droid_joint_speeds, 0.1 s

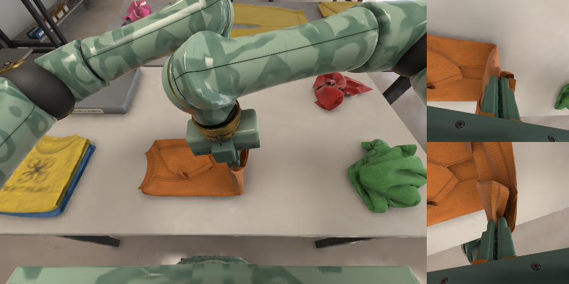R joints 105 11 -93 117 142 -124 150, 338 -42 176, 0 -25 -97, -1 -97 25, 2. L joints 88 11 -73 88 118 -110 -70, 488 -43 178, -1 -25 -97, 0 -97 25, 3. Torso joints 289. Base. Head 0 56. Camera 157 -1 512, 56 0 -83, 0 -100 0

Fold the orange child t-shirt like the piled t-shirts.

[-0.01, 0.06, 0.01, 0.05, -0.02, 0.00, -0.01, 0.99, 0.01, -0.05, -0.01, -0.05, 0.00, -0.01, 0.01, 0.98, 0.000, 0.000, 0.231, -0.01, 0.00, 0.00]
